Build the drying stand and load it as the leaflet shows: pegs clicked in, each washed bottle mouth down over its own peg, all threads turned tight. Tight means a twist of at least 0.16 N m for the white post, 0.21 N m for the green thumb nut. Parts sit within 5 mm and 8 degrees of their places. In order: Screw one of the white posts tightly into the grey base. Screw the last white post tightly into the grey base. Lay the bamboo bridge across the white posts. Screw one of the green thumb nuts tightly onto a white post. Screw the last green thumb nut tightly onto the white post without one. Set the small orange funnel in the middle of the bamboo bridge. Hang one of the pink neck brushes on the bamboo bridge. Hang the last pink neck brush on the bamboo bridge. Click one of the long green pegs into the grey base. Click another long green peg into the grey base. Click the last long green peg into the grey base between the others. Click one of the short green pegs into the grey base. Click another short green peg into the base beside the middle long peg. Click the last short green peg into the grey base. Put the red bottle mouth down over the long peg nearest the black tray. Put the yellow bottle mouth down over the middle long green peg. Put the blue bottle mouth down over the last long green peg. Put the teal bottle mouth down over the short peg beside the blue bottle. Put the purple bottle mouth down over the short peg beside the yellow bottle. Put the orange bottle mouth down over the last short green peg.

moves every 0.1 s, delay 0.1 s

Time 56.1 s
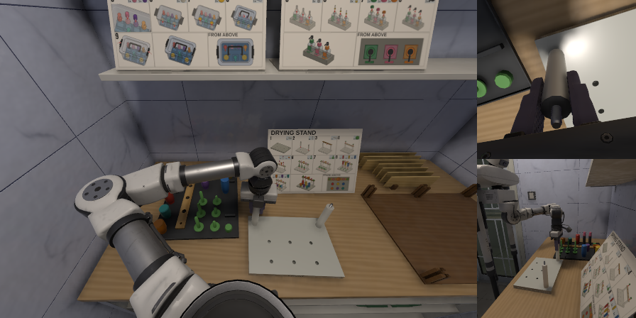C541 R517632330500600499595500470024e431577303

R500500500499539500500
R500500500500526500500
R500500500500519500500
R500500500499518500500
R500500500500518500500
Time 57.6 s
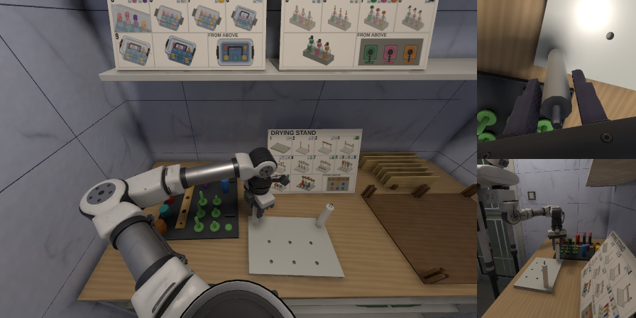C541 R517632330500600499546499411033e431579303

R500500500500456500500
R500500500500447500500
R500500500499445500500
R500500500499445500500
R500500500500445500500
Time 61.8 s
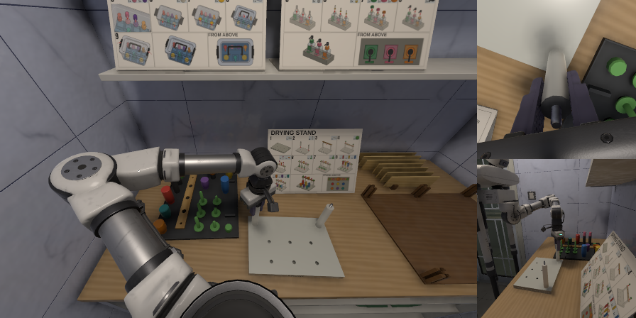C541 R517632330500600499408500462024e432560301

R500500500500552500500
R500500500500552500500
R500500500500551500500e499512502
R499500500500551500500
R499500500500552500500
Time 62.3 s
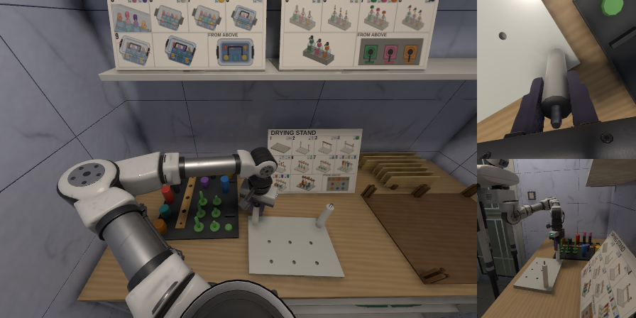C541 R517632330500600499416500555024e431566302

R499500500500552500500
R499500500500551500500
R499500500500551500500
R499500500500552500500
R499500500500552500500e499512501
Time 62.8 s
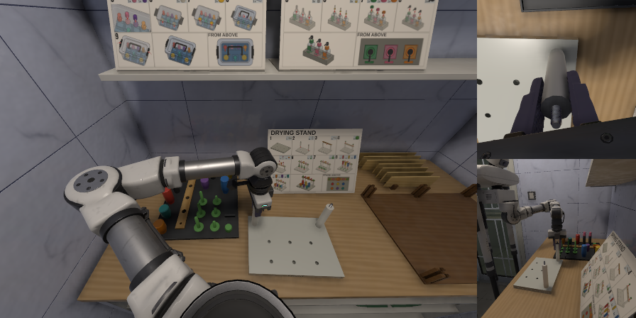C541 R517632330500600499498501600024e431570302

R499500500500551500500
R499500500500551500500
R499500500500552500500
R499500500500552500500
R499500500500551500500
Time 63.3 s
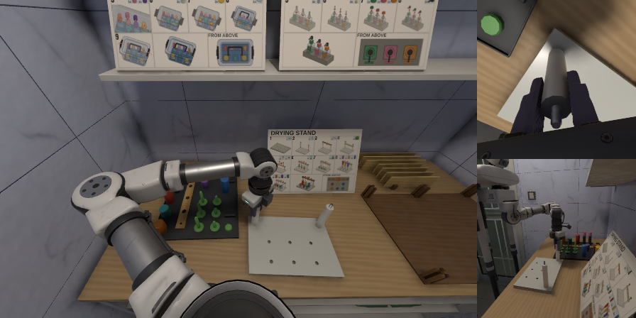C541 R517633330500600499582501557024e431574303

R499500500500551500500
R499500501500552500500
R500500501500552500500e500509501
R500500500500551500500
R500501500500551500500
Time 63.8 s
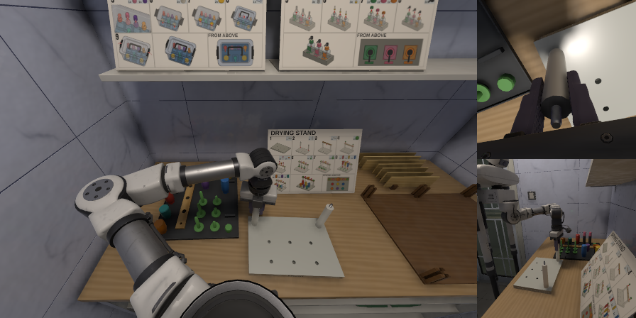C541 R517633330499600499593500464024e431578303

R500501500500552500500
R500501500500548500500
R500500500500530500500
hold
hold
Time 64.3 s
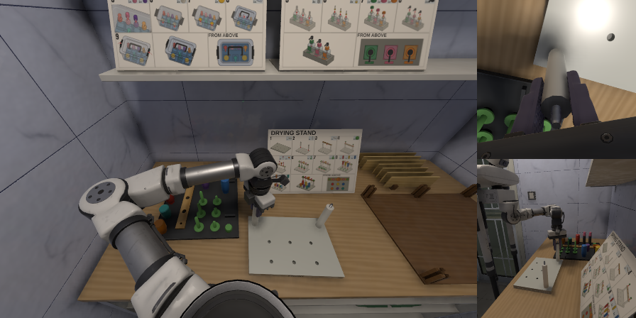C541 R516633330500600499544500410024e431579303

hold
R500500500499500500510
R500500500499500500509
R500500500500500500500
hold
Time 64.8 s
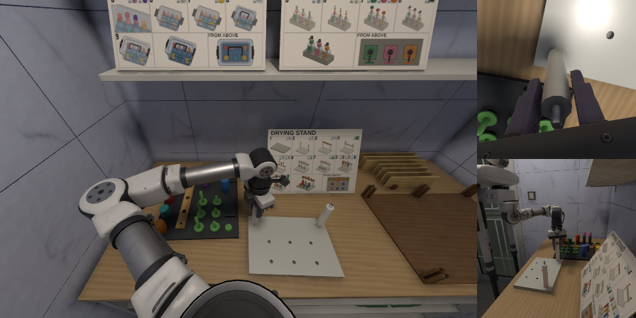C541 R516633330500600499544499410034e431579303

R500500500500488500500
R500500500500465500500
R500500500500450500500e500499500
R500500500500446500500
R500500500499445500500
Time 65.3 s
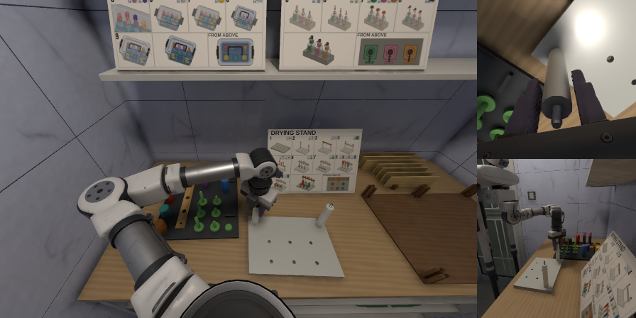C541 R516632330499600499589500455033e431577303

R500500500500444500500
R500500500500445500500
R500500500500445500500
R500500500500445500500
R500500500500445500500
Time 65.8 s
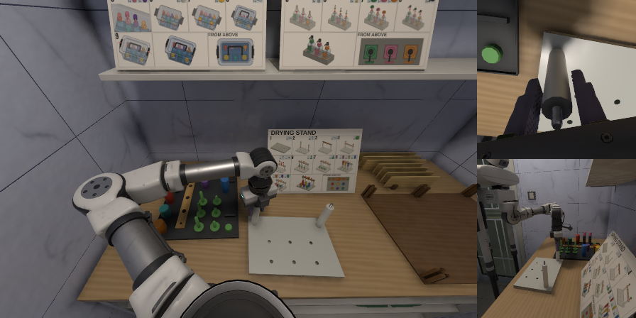C541 R517632330499600499584501555033e431573303

R500500500500445500500e499497499
R500500500500445500500
R500500500500444500500
R500500500500444500500
R500500500500445500500
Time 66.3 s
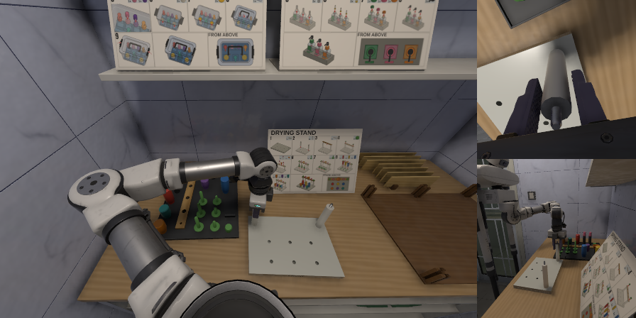C541 R516633330499600499494501600033e431570302

R500500500500445500500
R500500500500445500500
R500500500500445500500
R500500500500445500500e501493499
R500500500500445500500
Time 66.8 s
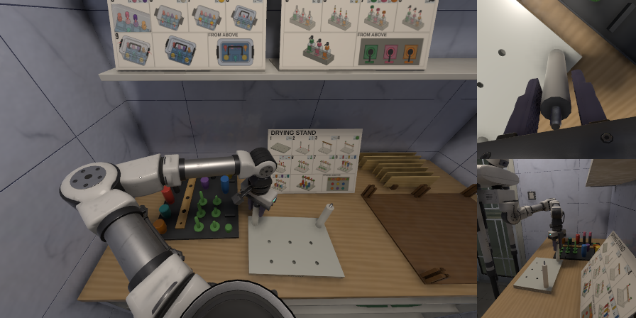C541 R516633330500600499411500546033e432565302

R500500500500445500500
R500500500500445501500
R500500500500445501500
R500500500500445500500
R500500500500445500500e501491498
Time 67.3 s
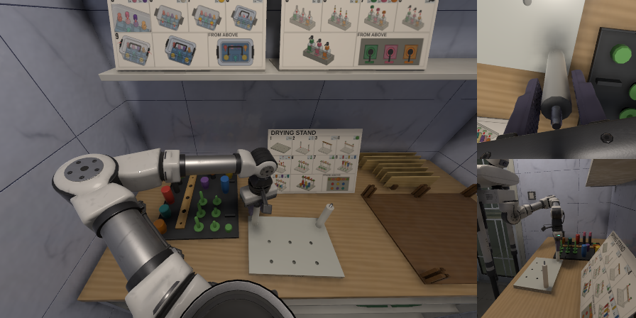C541 R516633330499600499416499446033e433558301

R500500500500445500500
R500500500500445500500
R500499500500444500500
R500500500500457500482
R500500500500480500500
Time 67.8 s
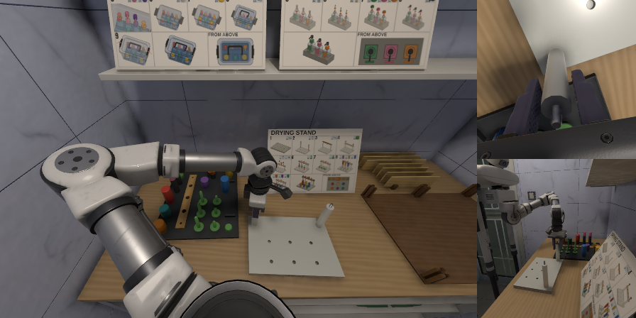C541 R516632330500600499497499400033e434552300

R500500500500495500500
hold
hold
hold
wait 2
R500500500500522500500e498509502
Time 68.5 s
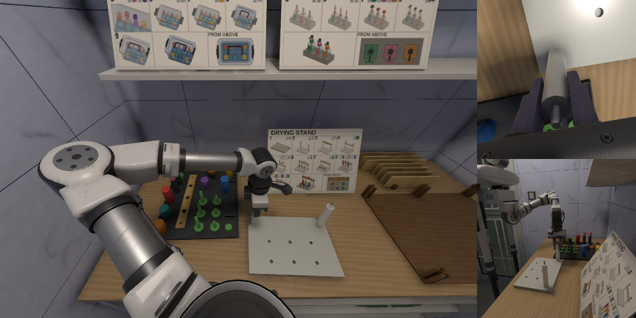C541 R516632330500600499502499400024e434552300

R500500500500543500500
R500500500500551500500
R500500500500551500500
R500500500500551500500
R500500500500552500500
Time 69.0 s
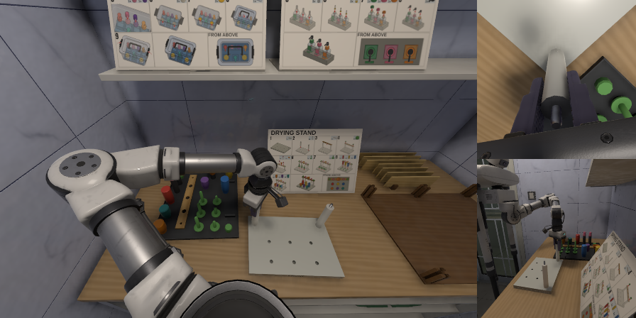C541 R516633330500600499430499429024e433558301

R500500500500552500500e497514502
R500500500500551500500
R500500500500551500500
R500500499500552500500
R500500500500552500500
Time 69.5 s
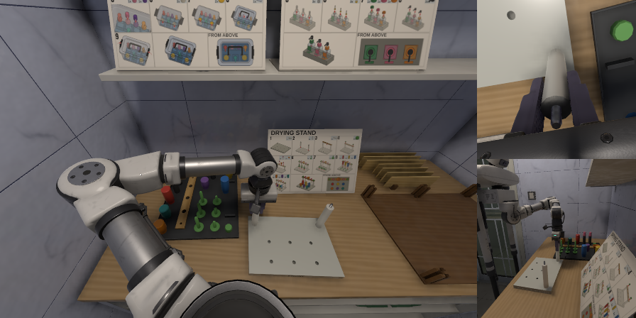C541 R517633330499600499402500519024e432564302

R499500500500551500500
R499500500500551500500e497512500
R499500500500552500500
R499500500500552500500
R499500500500551500500
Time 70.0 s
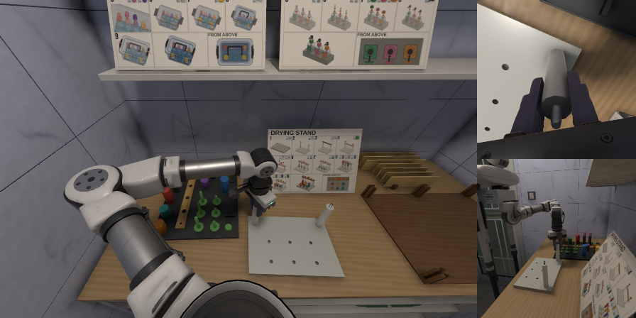C541 R517633330499600499461501592024e431569302

R499500500500551500500
R499500500500551500500
R499500500500551500500
R499500500500552500500
R499500500500552500500e499509500
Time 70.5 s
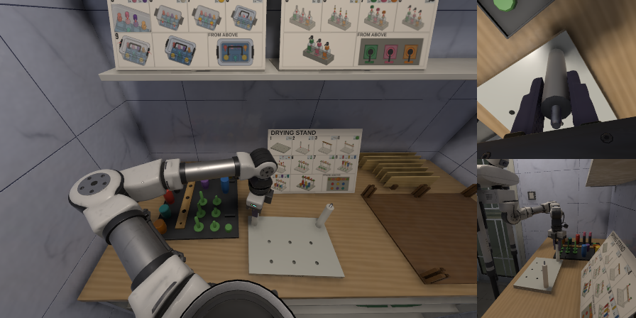C541 R517633330500600499554501584024e431572303

R499500500499551500500
R499500500499551500500
R499500500500552500500
R499500501500552500500
R500500501499551500500
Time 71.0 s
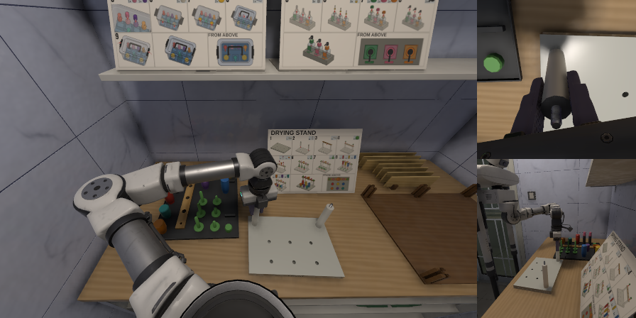C541 R516633330500600499600500503024e431576303

R500500501500551500500e500509501
R500500501500552500500
R500500500500552500500
R500500500500548500500
R500500500500530500500
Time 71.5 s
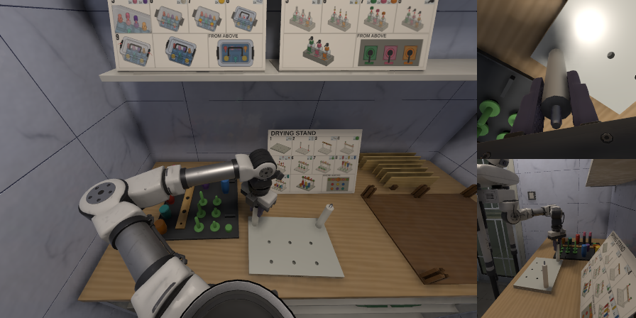C541 R516633330500600499559499419024e431579303

hold
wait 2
R500500500500500500510
R500500500500500500509
hold
hold
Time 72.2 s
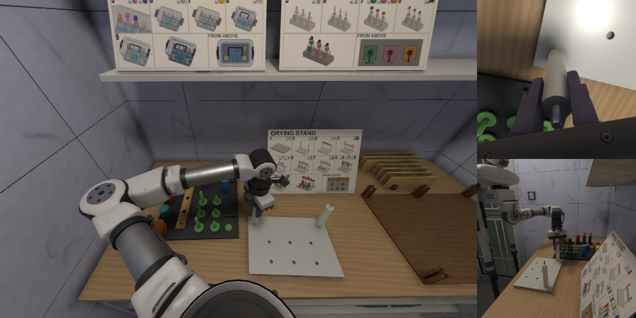C541 R516633330500600499544499410029e431579303

hold
hold
R500500500500488500500
R500500500500465500500
R500500500500450500500
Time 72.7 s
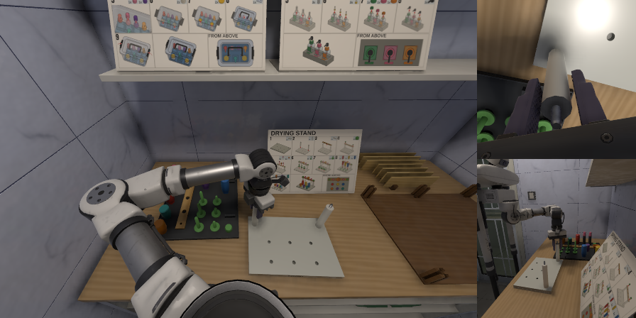C541 R516633330500600499556499417033e431579303

R500500500500445500500
R500500500499445500500
R500500500499445500500e500498500
R500500500500445500500
R500500500500445500500
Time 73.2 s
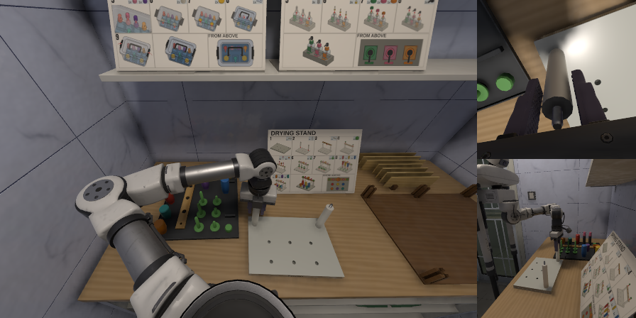C541 R516633330500600499600500506033e431576303

R500500500500445500500
R500500500500444500500
R500500500500444500500
R500500500500445500500
R500500500500445500500e501497500
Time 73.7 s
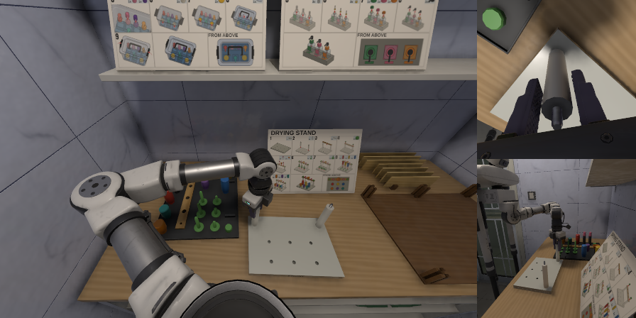C541 R516633330500600499545501590033e431572302

R500500500500445500500
R500500500500445500500
R500500500500445500500
R500500500500445500500
R500500500500445500500
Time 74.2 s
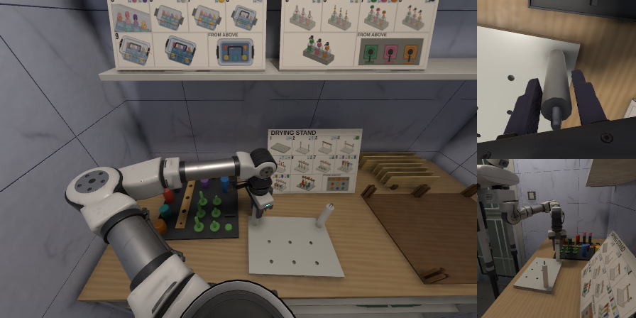C541 R516633330500600499445501584033e431568302

R500500500500445500500
R500500500500445500500
R500500500500444500500
R500500500500444500500
R500500500500445500500e501492499
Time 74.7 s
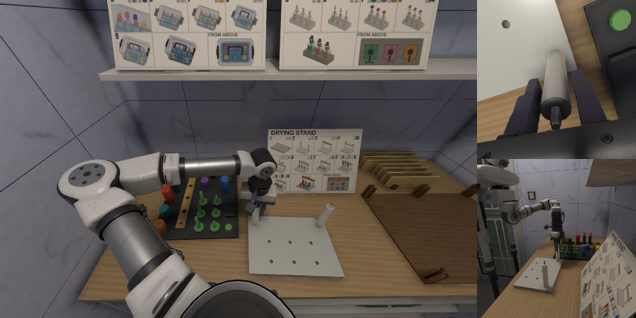C541 R516633330500600499400500494033e432562301

R500500500500445500500
R500500500500445500500
R500500500500445500500
R500499500500445500500
R500500500500445500500
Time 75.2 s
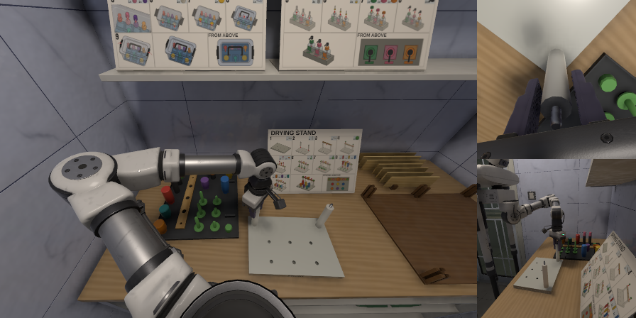C541 R516633330500600499455499411033e433556301

R500500500500457500482
R500500500500479500500
Re499503500
hold
hold
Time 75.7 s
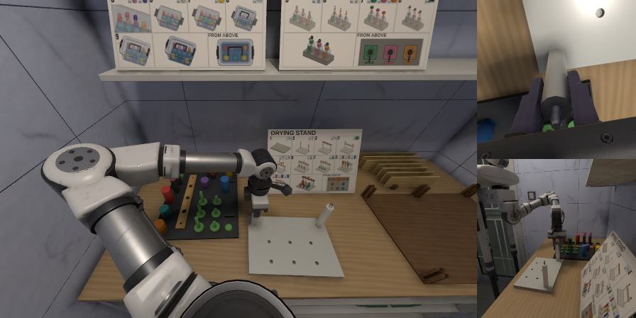C541 R516633330500600499503499400024e434554300

hold
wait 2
R500500500499522500500
R500500500500544500500
R500500500500551500500
R500500500500551500500
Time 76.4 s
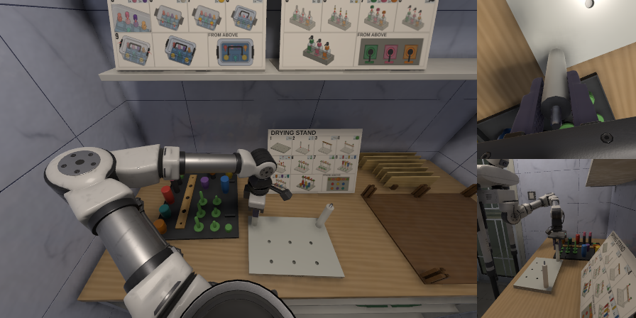C541 R516633330500600499462499408024e433557301

R500500500500552500500e498513502
R500500500500552500500
R500500500500551500500
R500500500500551500500
R500500500500552500500
